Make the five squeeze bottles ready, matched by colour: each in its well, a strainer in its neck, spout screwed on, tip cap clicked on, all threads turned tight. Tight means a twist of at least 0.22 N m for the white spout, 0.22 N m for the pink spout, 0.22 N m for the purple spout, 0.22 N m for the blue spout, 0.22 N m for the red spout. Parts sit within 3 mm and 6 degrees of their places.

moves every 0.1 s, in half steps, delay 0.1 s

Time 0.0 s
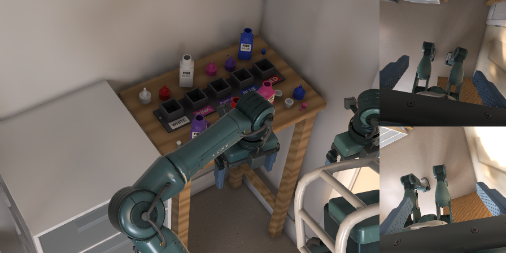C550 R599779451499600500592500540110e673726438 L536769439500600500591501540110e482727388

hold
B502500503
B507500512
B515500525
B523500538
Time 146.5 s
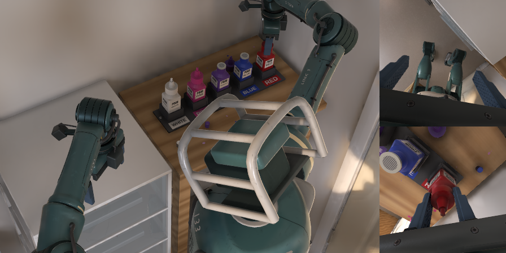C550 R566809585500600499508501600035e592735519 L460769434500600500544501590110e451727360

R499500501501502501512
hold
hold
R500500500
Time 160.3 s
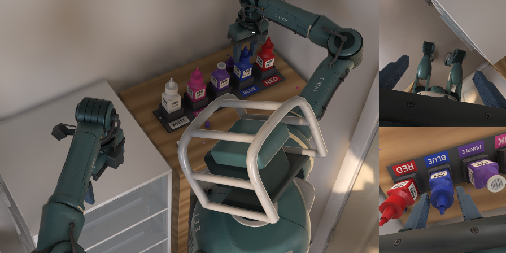C550 R548807574497600499420497440046e603750522 L460769434500600500544501590110e451727360

R501500499500388500500e507526507
R500500500501386501500
R499502501501392501500
R500500500500408500500
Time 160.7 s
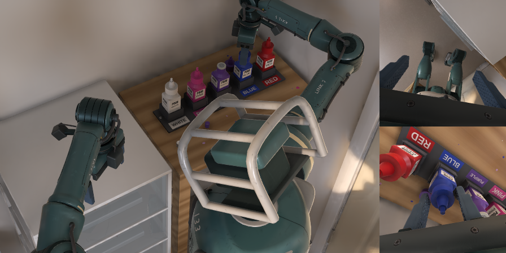C550 R548807574498600499490499400046e604754523 L460769434500600500544501590110e451726360

R500500500500434500500
R500500500500468500500
hold
hold
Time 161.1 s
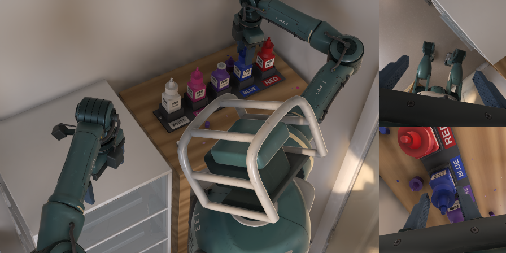C550 R548807574498600499537500407046e604756524 L460769434500600500544501590110e451727360

R501500501500502500479
hold
R500500500
hold
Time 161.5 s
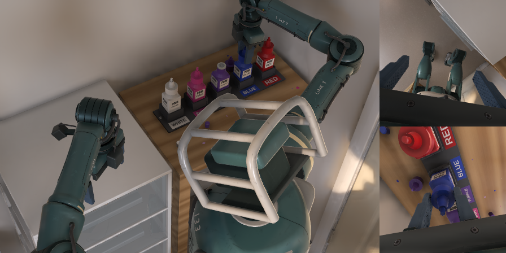C550 R548807574498600499538500407036e604756524 L460769434500600500544501590110e451727360

hold
hold
R500500500500516500500
R500500500500548500500
R500500500500578500500
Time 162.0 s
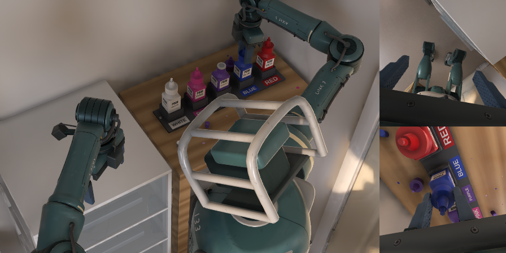C550 R548807574498600499529500404035e604756524 L460769434500600500544501590110e451727360

R499500499500598500500
R499500499500610500500
R499500499499614501500
R499500499499614501500e494488497
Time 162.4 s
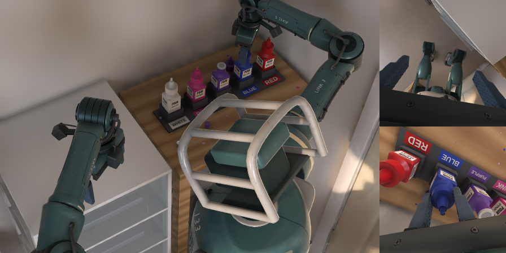C550 R548808574498600500458499409035e604753523 L460769434500600499544501590110e451726360

R497500500497614500500
R497500500497616503500
R499500499497616503500
R499500499499614501500
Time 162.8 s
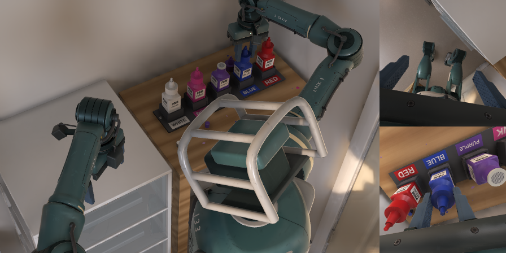C550 R548808574498600500405498470035e602749522 L460769434500600500544501590110e451727360

R497500500499614501500
R497500500499614501500
R497500500499614501500
R497500500499614501500
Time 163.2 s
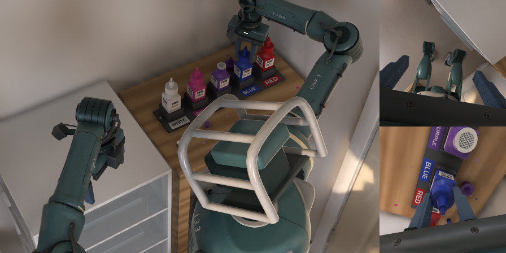C550 R548808574499600499414499551035e599743520 L460769434500600500544501590110e451727360

R497500500500614503500
R497500500500616503500
R499500501499616501500e480470492
R499500501500608500500
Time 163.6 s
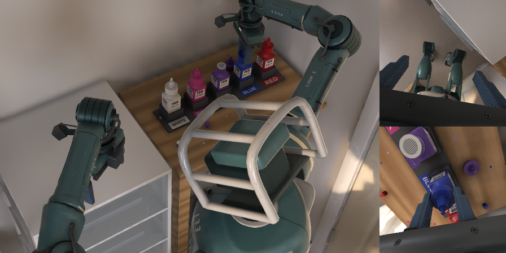C550 R548808574498600499480500598035e595736518 L460769434500600500544501590110e451727360

R500500500500592500500
R500500500500564500500
R500500500499530501500
hold
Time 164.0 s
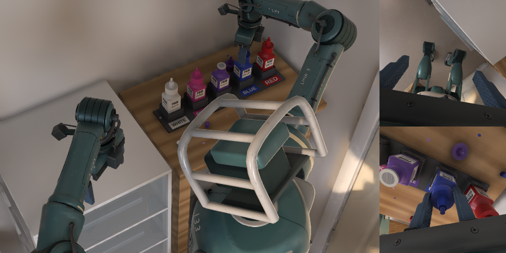C550 R548808574498600500537501593035e590730516 L460769434500600499544501590110e451727360

hold
hold
R499500499500500500511
hold
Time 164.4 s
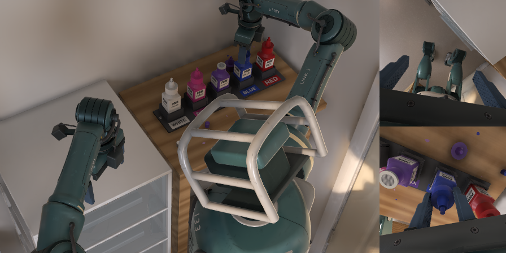C550 R548808574498600499538501593036e590730516 L460769434500600499544501590110e451727360

hold
hold
R500500500500482500500
R500500500500452500500
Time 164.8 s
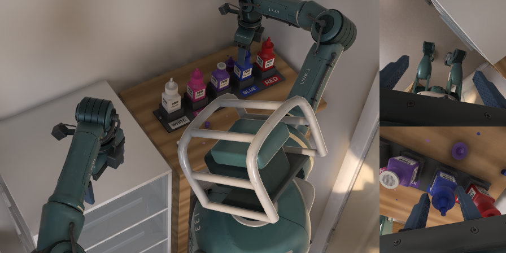C550 R548808574498600499537501593046e590730516 L460769434500600500544501590110e451727360

R500500500500422500500
R501500501500402500500
R501500501501390501500
R500500500501386501500
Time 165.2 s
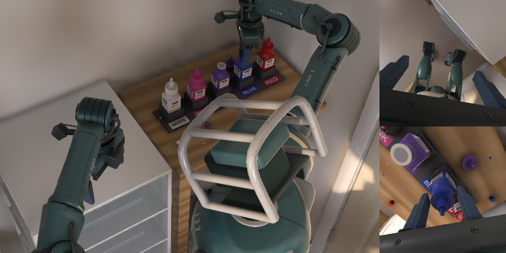C550 R548808574498600499478500598046e594734518 L460769434500600500544501590110e451727360

R501500499501386499500e524538510
R501502499501386499500
R500502500501386501500
R500500500501386501500
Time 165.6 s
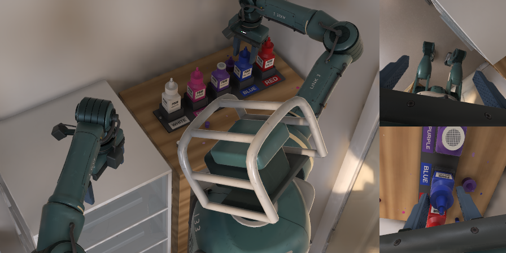C550 R548808574498600499413499549046e599742520 L460769434500600500544500590110e451727360

R500500500500386500500
R500500500501386499500
R500500500503388500500
R500500500501386501500
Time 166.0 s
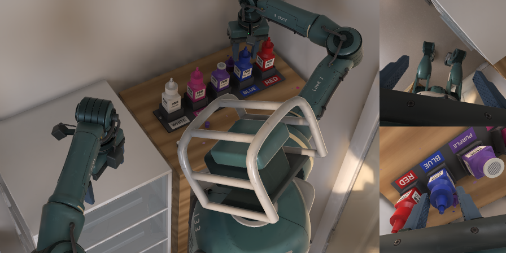C550 R548808574498600499405498468046e602748522 L460769434500600500544501590110e451727360

R500500500500386500500
R500502500500386500500
R500500500501386501500
R500500500501386501500
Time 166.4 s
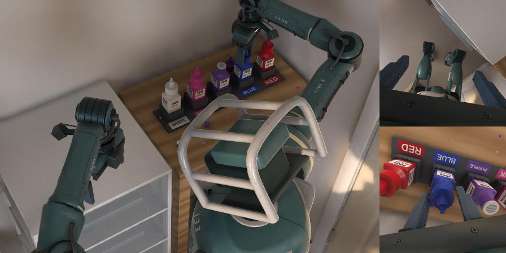C550 R548808574498600499460498408046e603753523 L460769434500600500544501590110e451727360

R500500500503392500500
R500500500501406499500
R501500499500434500500
R500500500500470500500
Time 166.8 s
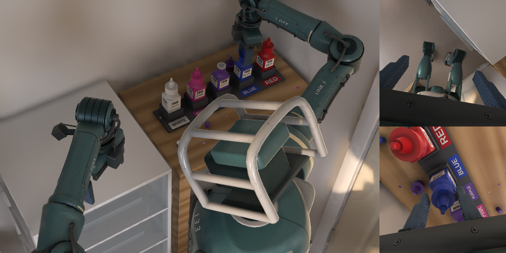C550 R548808574498600500531500405046e604756523 L460769434500600500544501590110e451727360

R500500500500492500500
hold
R500500500500500500478
R500500500500502500500
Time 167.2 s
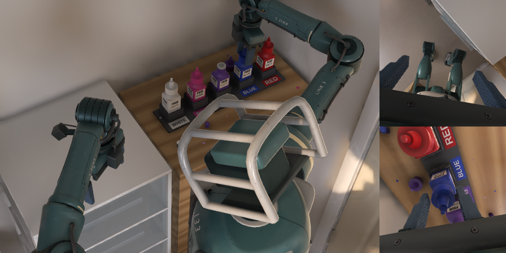C550 R548808574498600499538500408046e604756524 L460769434500600500544501590110e451727360

hold
hold
hold
hold
R500500500500512500500
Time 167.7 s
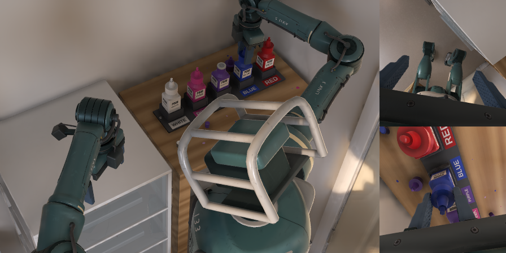C550 R548808574498600499538500407035e604756524 L460769434500600500544501590110e451727360

R500500500500534500500
R500500500500562500500e500498500
R500500500499590499500
R500500500497608500500
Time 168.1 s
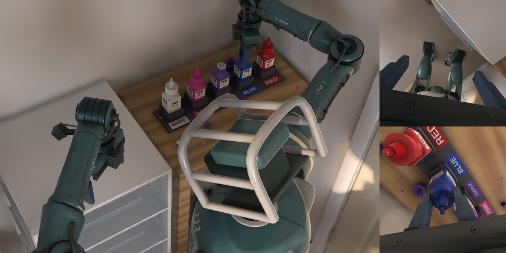C550 R548808574498600500506500400035e604755523 L460769434500600500544501590110e451727360

R500500500499614501500
R499500499499614501500
R499500499497614500500
R499500499497614500500
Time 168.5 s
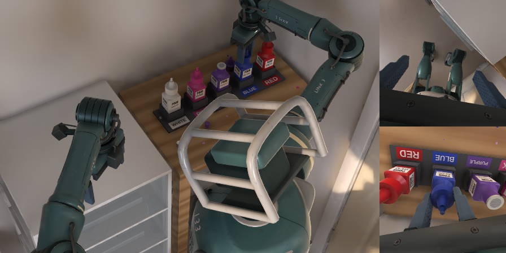C550 R548808574498600500431499428035e603752522 L460769434500600499544501590110e451727360

R499500499499614501500
R497500497499616501500
R497500497497614503500
R497500500497614503500
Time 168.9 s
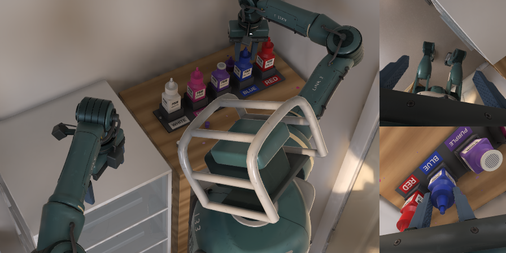C550 R548808574499600500400499503035e601747521 L460769434500600499544501590110e451727360

R497500500499616501500
R497500500499614501500e487476493
R497500500499614501500
R499500501499602501500
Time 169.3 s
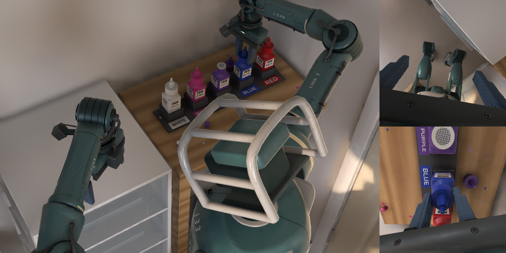C550 R548808574498600499435499576035e598741520 L460769434500600500544501590110e451727360

R499500501500580500500
R499500501500552500500
hold
R501500501501508501500
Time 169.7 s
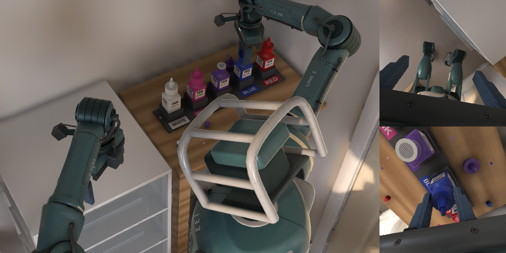C550 R548808574498600499479501598035e595736518 L460769434500600500544501590110e451727360

hold
hold
hold
R500500503501502499512
hold
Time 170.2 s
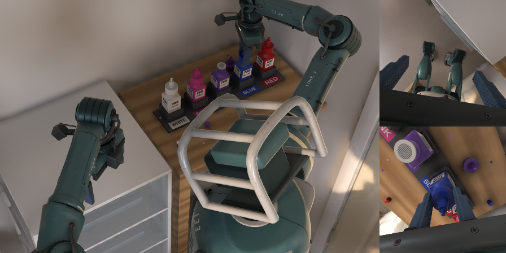C550 R548808574497600499480500598035e595736518 L460769434500600500544501590110e451727360

hold
hold
R501490499
R501472499500498497500
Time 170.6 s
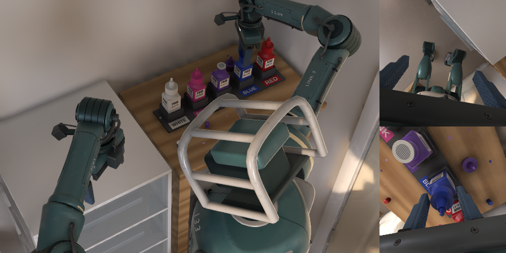C550 R548808574498600500481500598047e595736518 L460769434500600500544501590110e451727360

R500454500501486496500
R500442500500466497500
R500452500499442499500
R499474501499418499500
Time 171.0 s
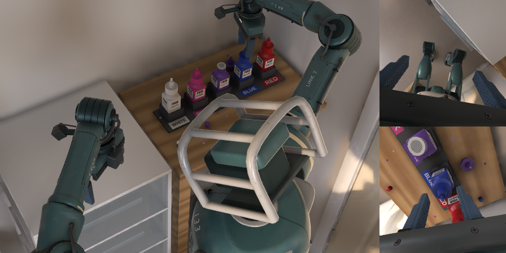C550 R548798574500600500464500593047e595734517 L460769434500600500544501590110e451727360

R497494506500402500500
R496500510499398501500
R496500513499396499500e507542524
R493500516499394499500e503540525
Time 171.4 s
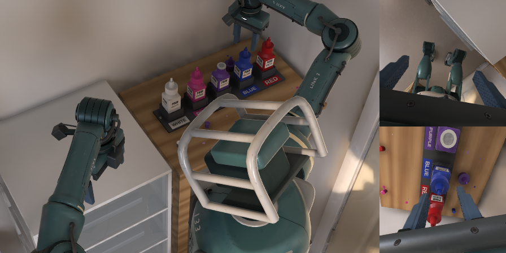C550 R547796575500600500412500548047e597739519 L460769434500600500544501590110e451727360

R492502517499394499500
R493502518500396500500
R493502516500396500500
R492500517497396500500
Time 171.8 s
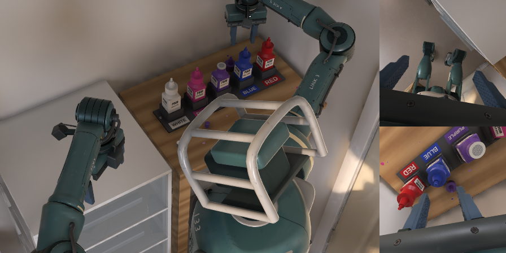C550 R546796579500600500404500473047e597747524 L460769434500600500544501590110e451727360

R492500517499396499500
R492502517499396499500
R493500516500394500500
R493500516499394501500
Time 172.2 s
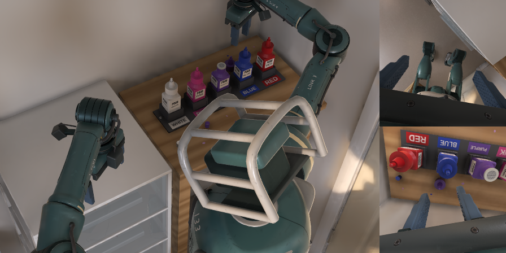C550 R544796583500600500449500414047e595752528 L460769434500600500544501590110e451727360

R492500517499394501500
R493500518499396499500
R492506517499396499500
R492518517500394500500
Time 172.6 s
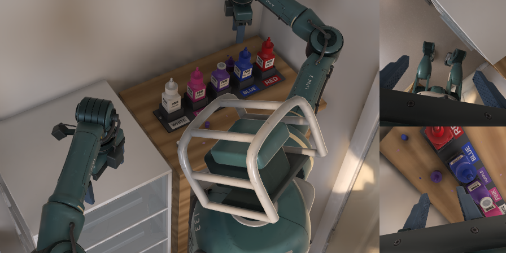C550 R542796586500600500523500403047e592755531 L460769434500600500544501590110e451727360

R492538517500394500500
R495562517500396500500
R496578516499396499500
R496582513499400499500
